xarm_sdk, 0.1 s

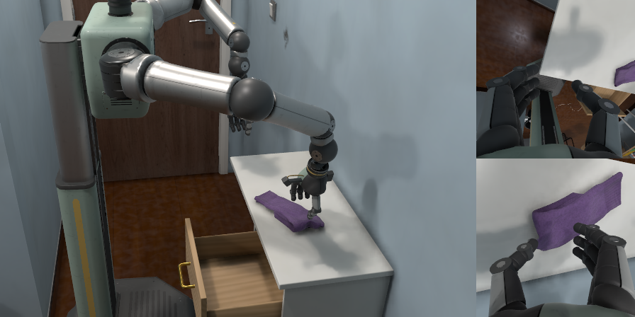R 575 -227 902, -6 27 -96, -20 94 27, 58, tips 0 -39 145, 23 37 147, 0 37 147, -23 37 147. L 442 217 940, 7 -20 -98, 33 -92 21, 52, tips 0 36 145, 23 -34 146, 0 -34 147, -23 -34 147. Base. Camera 193 -1502 1805, 12 86 -50, 99 -12 3
right.set_servo_cartesian([574.6, -227.5, 902.4, 164.1, -0.1, -168.2])
right.set_gripper_position(392)
right.move_thumb(0.0, -38.5, 144.8)
right.move_index(23.0, 36.7, 146.8)
right.move_middle(0.0, 37.3, 146.6)
right.move_ring(-23.0, 36.6, 146.6)
left.set_servo_cartesian([441.5, 217.2, 940.0, 168.0, 0.1, 19.6])
left.set_gripper_position(353)
left.move_thumb(0.0, 35.9, 144.8)
left.move_index(23.0, -34.4, 146.5)
left.move_middle(0.0, -34.2, 146.8)
left.move_ring(-23.0, -34.4, 146.5)
base.move(0.0, 0.0, 0.0)

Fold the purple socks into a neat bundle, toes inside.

right.set_servo_cartesian([562.3, -203.3, 895.5, 169.5, -0.2, -161.7])
right.set_gripper_position(394)
right.move_thumb(0.0, -38.9, 144.3)
right.move_index(23.0, 36.9, 146.5)
right.move_middle(0.0, 37.3, 146.2)
right.move_ring(-23.0, 36.7, 146.5)
left.set_servo_cartesian([441.9, 217.1, 940.0, 168.1, 0.1, 19.6])
left.set_gripper_position(356)
left.move_thumb(0.0, 36.8, 145.2)
left.move_index(23.0, -34.6, 146.9)
left.move_middle(0.0, -34.3, 146.1)
left.move_ring(-23.0, -34.6, 146.3)
base.move(0.0, 0.1, 0.0)
